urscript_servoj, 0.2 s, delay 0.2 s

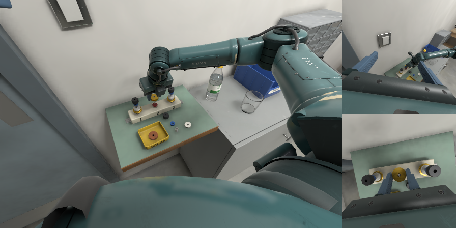R joints 87 43 -99 100 -114 67 61, 543 -184 96, 38 2 -93, 4 -100 -1, 36. L joints 81 48 -36 127 -104 72 26, 435 91 476, 67 -67 -33, -73 -68 -10, 110. Torso joints 436. Base. Head -27 49. Camera 99 -36 511, 58 -30 -75, -46 -89 0
servoj([1.5171, 0.7528, -1.7268, 1.7469, -1.9824, 1.1766, 1.0654]) # right
rq_move(171) # right
servoj([1.4121, 0.8291, -0.6202, 2.2185, -1.8089, 1.2500, 0.4606]) # left
rq_move(0) # left
set_torso([0.436])
set_base([0.000, 0.000, 0.0000])
set_head([-0.4744, 0.8537])

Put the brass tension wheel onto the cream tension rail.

servoj([1.4968, 0.7483, -1.7335, 1.7382, -2.0020, 1.1592, 1.0713]) # right
rq_move(185) # right
